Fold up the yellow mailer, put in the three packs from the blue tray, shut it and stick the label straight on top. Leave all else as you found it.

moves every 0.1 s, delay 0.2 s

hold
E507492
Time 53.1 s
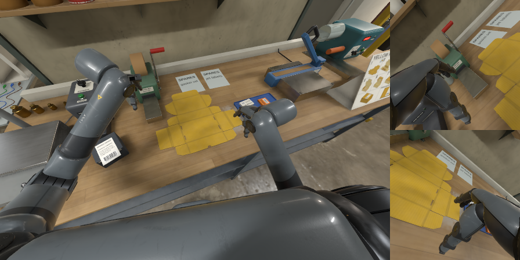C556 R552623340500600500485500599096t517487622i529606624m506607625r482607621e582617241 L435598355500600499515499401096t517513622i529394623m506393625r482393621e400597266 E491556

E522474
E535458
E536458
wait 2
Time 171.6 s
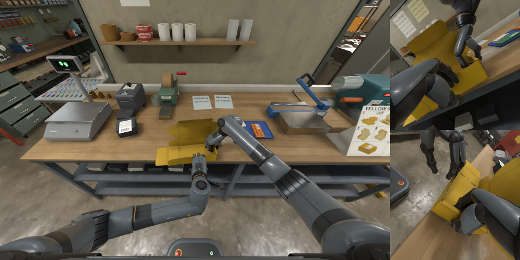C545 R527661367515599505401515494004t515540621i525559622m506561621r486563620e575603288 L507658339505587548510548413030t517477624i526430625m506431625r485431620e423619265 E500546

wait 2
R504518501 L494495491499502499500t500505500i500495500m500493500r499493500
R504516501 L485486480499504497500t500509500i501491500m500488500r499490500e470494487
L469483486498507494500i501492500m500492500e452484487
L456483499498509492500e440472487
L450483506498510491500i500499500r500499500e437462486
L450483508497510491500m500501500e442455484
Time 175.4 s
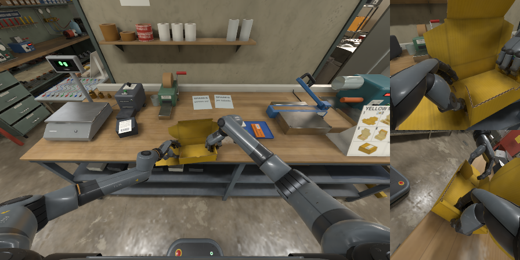C545 R527661366515599504401515494004t515541621i525560622m506562621r486563620e575603288 L473659360557580518504520402047t518485624i526422625m506421625r485421621e390596266 E500546

hold
hold
hold
hold
L501503503
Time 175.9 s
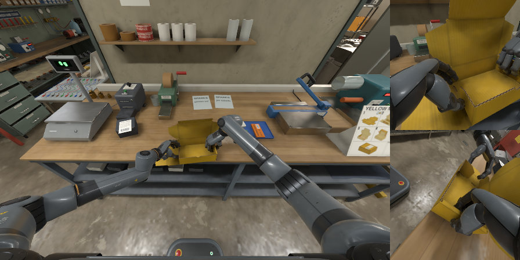C545 R527661366515599504401515494004t515541621i525560622m506562621r486563620e575603288 L472659360557580518504520402048t517486624i526422625m506421625r485421621e390596266 E500546

hold
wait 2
L479500506499503500500
L457497509498506500500
L447496515496508501500
L454497521493509500500
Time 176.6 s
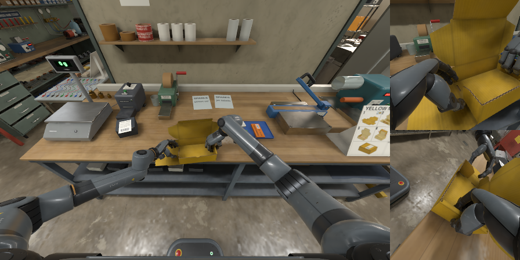C545 R527661366515599504401515494004t515541621i525560622m506562621r486563620e575603288 L466659360557580516501519402047t516486624i526422625m506421625r485421621e389594265 E500546

L478501531490507500500
L504506535489504501500e518480546
L519508518495500502500
L526513491501498501500
L527518472503499500500
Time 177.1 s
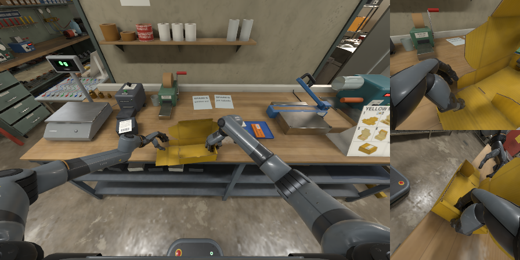C545 R527661366515599504401515494004t515541621i525560622m506562621r486563620e576603288 L453657372558582500490506401047t516485624i526423624m506421625r485421621e388581277 E500546

R504516501 L528521466503501499500
L534523468i499508501
R503516502 L540524475496503500500i499510501
R502517503498500500500r500498500 L541524487495499501500i499506501
R502516502 L534506502498494500500i500501500
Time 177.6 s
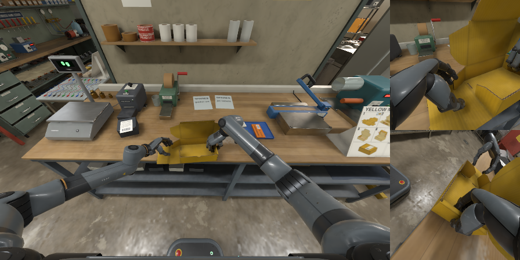C545 R528661367516599505401516495004t515540621i525559622m506561621r486562619e576603289 L462660360558581510496515401047t516485624i526421625m506423624r485421621e386589268 E500546

R500516500 L528504503498494500500m500497501
R500516500499499499500m500497500r500498500 L525503505498495501500i500498500e511499518
L527504508498496500500m500495501e513501518
L532504510499497499500t508499501i500496500
Rt506533482r500498500 L529505507t511498502m500494501
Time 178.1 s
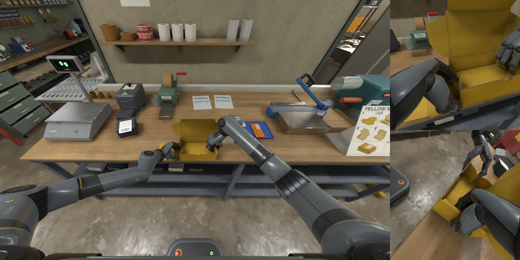C545 R529661367516599505402517495004t516539621i525559622m506560621r486560620e576603289 L476662359556582514505513401045t509486622i526425625m506424624r485421621e391592273 E500546

Lt514494502i500497500
L503502504500498500500t506495501i500501500m500499500r500502500
L499501503t503489499i500505499m500503499r501506500
Lt501480498i499510499m500506499
Rr500501500 Lt501470495i499514498m500509498
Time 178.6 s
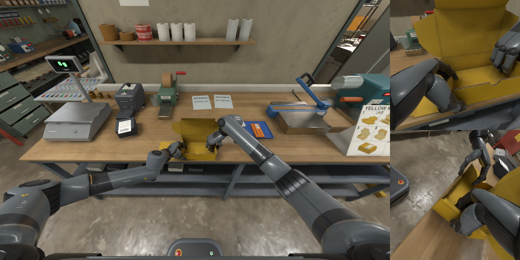C545 R528661367516599505401516495004t516539621i525559622m506559621r486558620e575603288 L482663359556582514507512401054t517491624i526422625m506419625r485422621e395593276 E500546

hold
Lt504479497i499508499m500502500
Rr500498500 Lt506485499i500504500m500501500
Lt507490499i500502499m500499500
Lt506492500i500501500m500498500
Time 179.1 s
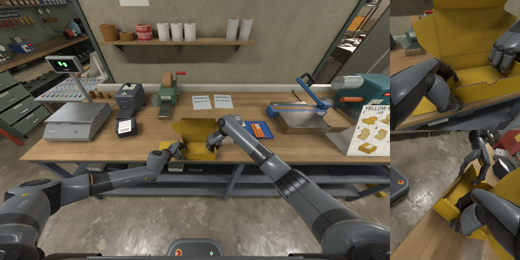C545 R528661367516599505401516495004t516539621i525559622m506559621r486559620e575603288 L483663359556582513506512401045t514486623i526426624m506424624r485427621e395593276 E500546

Rr500503501 Lt505494500i500501500m500498500
R500516498 Lt504495500i500501500m500498500
L500501504t503496500i500501500
Lt502496500m500498501
Rr500499499 Li500501500
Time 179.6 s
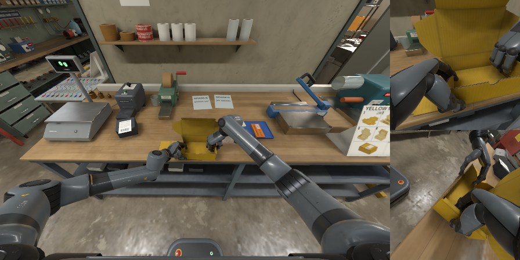C545 R528661367516599505401516495004t516539621i525559622m506559621r486560621e575603288 L483663359556582514507512401049t517489624i526423625m506423624r485427621e395593276 E500546

Lt502495500i500502500r500499500
Lt502494500m500499500r500500499e502511490
Rr500497499 Lt502493500i500503500e504520482
Lt502492500m500500499e507524479
Lt503491499i500504499m500501499r500500501e509525478
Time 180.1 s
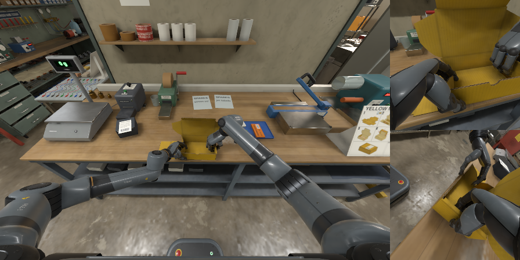C545 R528661367516599505401516495004t516539621i525559622m506559621r486559620e575603288 L483663359556582514507512401051t517490624i526423625m506421625r485427621e395595274 E500546

Rr500500501 Lm500501500e511525477
Le514524477
Rr500502501 Lt503492500i500502500e517524477
Rr500504501 Le520524477
Lt503493500i500501500e522523477
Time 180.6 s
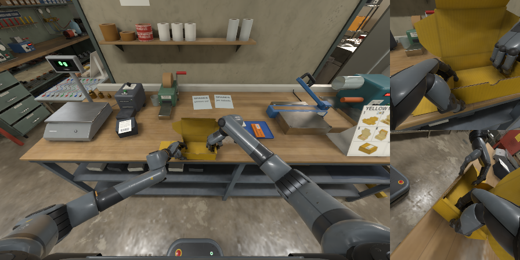C545 R528661367516599505401516495004t516539621i525559622m506559621r486558620e575603288 L483663360556581514507512401049t516489623i526424624m506422625r485427621e400607264 E500546

Rr500501500 Lm500499500e526522477
Rr500497499 Lt503494500e522517482
hold
hold
Rr500501500
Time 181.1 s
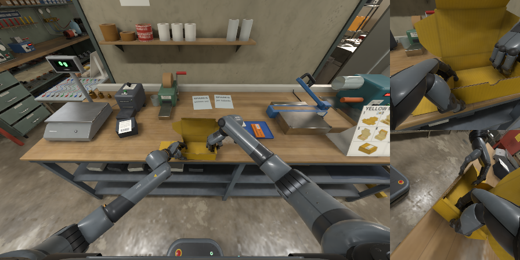C545 R528661367516599505401516495004t516539621i525559622m506559621r486559620e575603288 L483663360556581514507512401050t516489623i526424624m506422625r485427621e411618253 E500546

hold
L499501503t502495500
Rr500499500 L497496501t501498500i500501500
L494489499t500501500i500499500
L492484498i500499500m500499500r500499500
Rr500501500 L491482498t500502500i500499500m500498500r500497500
L493480499t500503500i500498500m500497500r500496500
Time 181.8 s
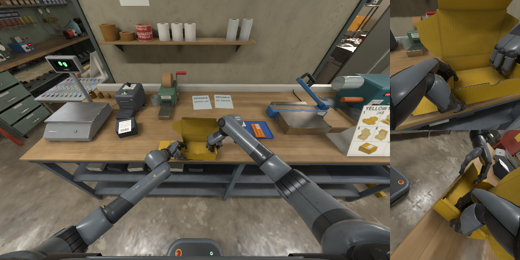C545 R528661367516599505401516495004t516539621i525559622m506559621r486559620e575603287 L482662359556581514507512401051t517490624i526423624m506422625r485427621e410618252 E500546

L496478502t500505500i501494500m500494500r499493500
Rr500499500 L498478505502499503500t500509500i501488500m500489500r499485500
L500481506505499507500t500513500i502484500m500485500r498482500
L504487506507499511500t500516499i502482500m500483500r498480499
Rr500501500 L507492506508498513500t500514498i501487500m500483500r499484499
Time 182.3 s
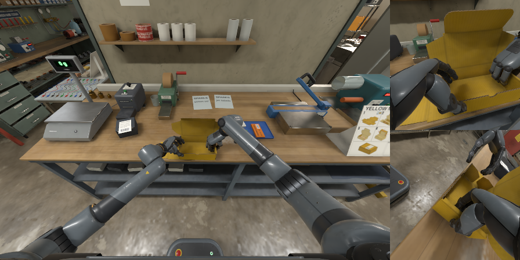C545 R528661367516599505401516495004t516539621i525559622m506559621r486559620e575603288 L479650358556582515508513401060t517494624i527418625m506417625r485421621e405615251 E500546

L508495506509498513500
L507497507509498513500i500495499r499494500
Rr500499500 L507498507509498514500r500496500
L507497507509498514500
L507497508509498513500
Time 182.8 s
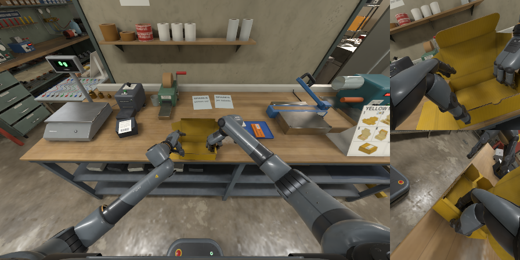C545 R528661367516599505401516495004t516539621i525559622m506559621r486559620e575603288 L481643360534589531506531405096t517513622i529396624m506393625r482396621e412619252 E500546

L506498510508499511500
Rr500502500 L504500512504499507500e505500509
L502502513
L501503513500500500500
Rr500497499 L501503513
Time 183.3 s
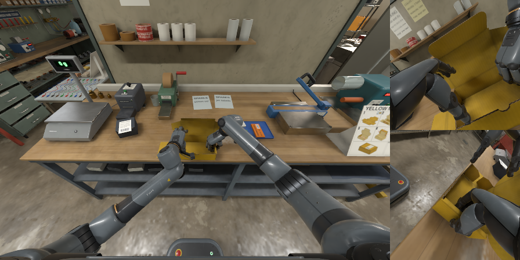C545 R528661367516599505401516495004t516539621i525559622m506559621r486559620e575603288 L483641364514588545501545411096t517513622i529395624m506393625r482393621e418620255 E500546

L501502509
L498502504
L483502495500504498500
R500515498r500500501 L466501486500508496500
R500510499499500499500 L457501481499510495500
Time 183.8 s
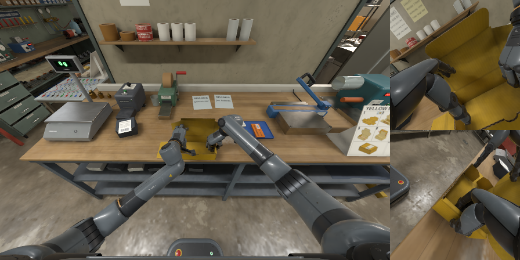C545 R528661367516599505401516495004t516539621i525559622m506559621r486558619e575603287 L484641368514588545501546411096t517513622i529395624m506393625r482393621e419620258 E500546

R500505499500500500500 L457502480500510495500e453477471
R500501500r500503501 L462508477502507498500
R500499499 L468515473503503502500
R501498494 L472521469504501504500
R500498488500498500500t506531483m500496498r500497499 L474524468505500506500
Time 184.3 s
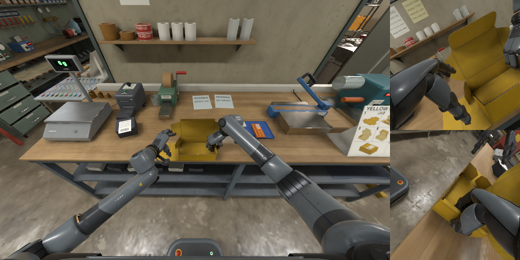C545 R528660366515599505401516495004t516539621i525559623m506560622r486559621e576603286 L466641358526586543491547412096t517513622i529395624m506393625r482393621e398612241 E500546

R500499486500497499500 L475525467506499506500
R500500487500497499500 L475525468506499506500
R500502492 L475526469506499506500
R500503497 L475525470505499506500
R500506500 L484517480503499504500
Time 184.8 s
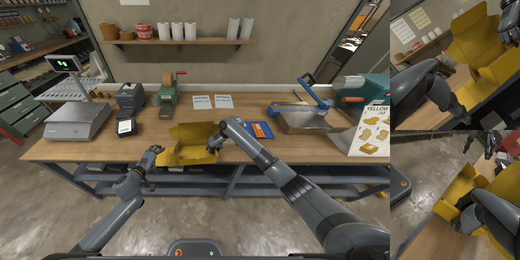C545 R528660360515599505402516492004t516540621i525560623m506561622r486561621e579605282 L449653339518584552485554417096t517513622i529395624m506393625r482393621e405614214 E500546

R500509500 L494507493
R500512500 L499502500
R500516500
R501516500
hold
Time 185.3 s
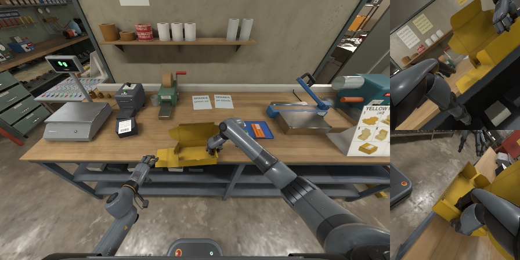C545 R528661360515599505402515492004t516540621i525560623m506561622r486560621e579605283 L442660331513582556482558420096t517513622i529395624m506393625r482393621e418615202 E500546

hold
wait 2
L500501503
L500500503
hold
hold
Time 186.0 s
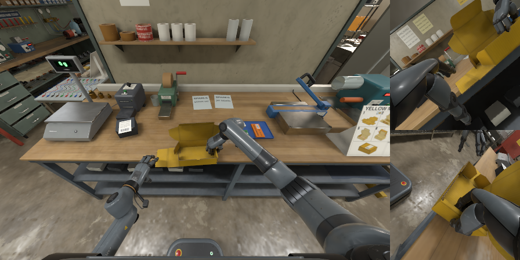C545 R528661361515599506402515492004t516540621i525559622m506561621r486560621e579605283 L442660331513582556482558420096t517513622i529395624m506393625r482393621e418615203 E500546

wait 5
Le507501497
hold
Le510502496
hold
Le511502497
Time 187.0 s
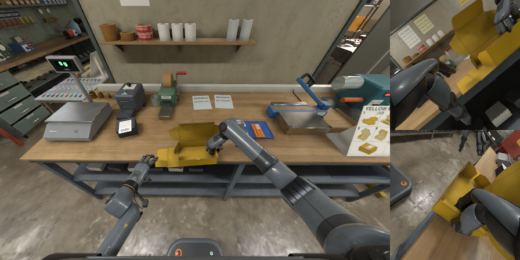C545 R528661361515599506402515492004t516540621i525559622m506560621r486560621e579605283 L442660331513581557482558420096t517513622i529395624m506393625r482393621e419616202 E500546

L499502503e514503497
Le515503497
Le516503497
Le519504498
L502509498502499500500e518501494
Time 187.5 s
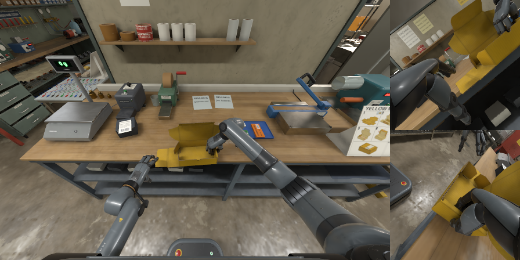C545 R528661361515599506402515492004t516540621i525559622m506560621r486560621e579605283 L442660331513582556482558420096t517513622i529395624m506393625r482393621e425617200 E500546

R502516500 L506525486507497499500
R503516500 L509540476511495498500
L509547474512493498500
R503516500499500499500 L508548483511493498500
L506545500510493499500
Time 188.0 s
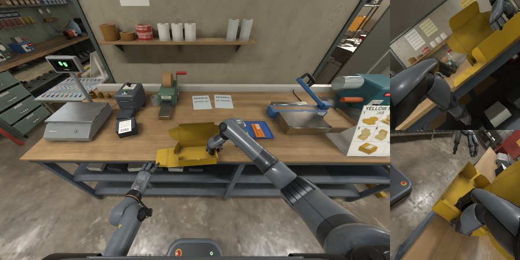C545 R528661361515599506401515492004t516540621i525559622m506561621r486560621e579605283 L444669325512575565487566426096t517513622i529395624m506393625r482393621e429615196 E500546

L503536517507494500500
L500519529503497500500
L498506529500499500500
L498501517
hold
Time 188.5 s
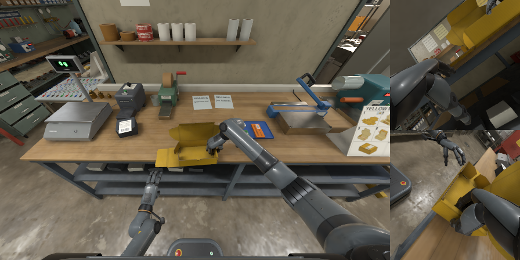C545 R528661361514599506401515492004t516540621i525559622m506561621r486560621e579606283 L446688327505563577495577437096t517513622i529395624m506393625r482393621e429621208 E500546

hold
hold
L500488503498502500500t500496502i500504501m500505500r500505500
L499474504497505500500t500490502i499510501m500510500r501511500
L498469505496508501500t500488502i499511501m500511500r501512500
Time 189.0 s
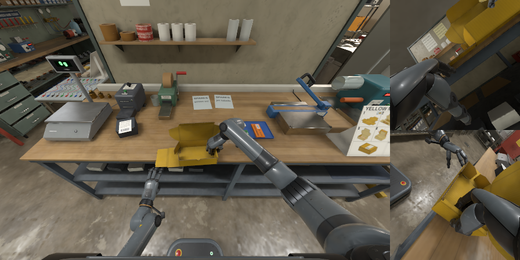C545 R528661361515599506401515492004t516540621i525559622m506561621r486560621e579606283 L446688330505564577496577436096t517513622i529395624m506393625r482393621e430622210 E500546

L498469507496510501500t500489501i499509499m500511500r501512500
L498470510496513501500t500496500i500501499m500504500r500505500
Rt506532482m500497499r500499499 L499472512495516501500t500497500i500502500m500504500r500504500
L501475513495517501500t500499500i500499500m500500499
L503477514496517501500t500494500i500505500m500502499
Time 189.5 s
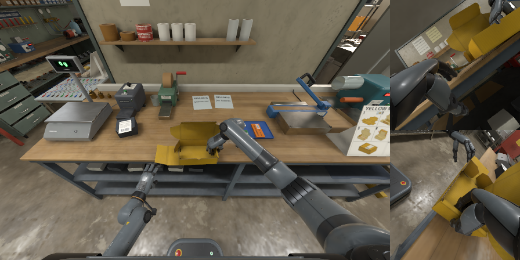C545 R528661361514599506401515492004t516539621i525559622m506560621r486560621e579606283 L445672332516569571484573433075t517500624i528409625m506409625r483408621e420617205 E500546

Rr500497499 L505480514497517501500t501483500i499510500m500504499
L506482515496517502500t501474499i499515500m500506500
L506482516496517502500t500503500i500498500m500496501
Rr500499500 L505483515497516501500m500492501
L502490510497510501500m500489501
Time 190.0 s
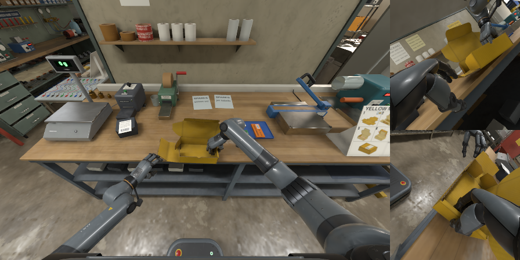C545 R528661361515599506401515493004t516539621i525559622m506559621r486558620e579606283 L447659337534574558461567437052t517485624i527418625m506417624r484410621e392605220 E500546

Rm500499500r500501500 Li501492499m500496500
Li501491499
Li501491499m500501499
Rr500499500 L501502504500499500500t500499500i500501500m500502500r500503500
R500516499 L500508503501494499500t500493500i500504500m500507500r500505500
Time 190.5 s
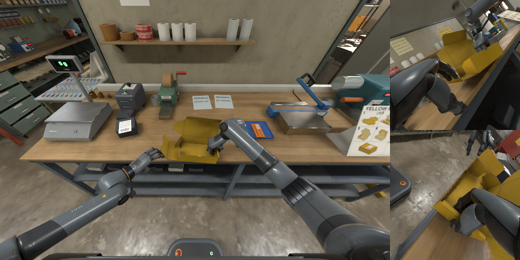C545 R528661361514599506401515493004t516538622i525559622m506559621r486558620e579605283 L448655339541577550451564441069t517496624i527414625m506408625r484410621e381593233 E500546

L498515501502487499500t500490500i500505500m500511500r500505500
L495519499502484499500t500499500m500501500r501507500
Rr500501500 L494519498501483499500t501486499i499511499m500504499r501506500
L496519498501484499500t502471494i498520497m500507498
L497519498500486500500t503459489i498524495m500513498
